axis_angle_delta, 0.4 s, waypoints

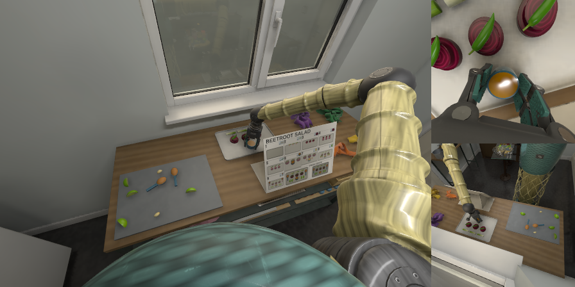R 744 -422 33, 0 0 -100, -58 -81 0, 54. Base. Head -15 48. Camera 127 -22 815, 65 -17 -74, -26 -97 0

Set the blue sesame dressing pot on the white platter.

position: -0.1 0.0 -0.1; gripper: 6.6
base: 0.0 0.0 0.0
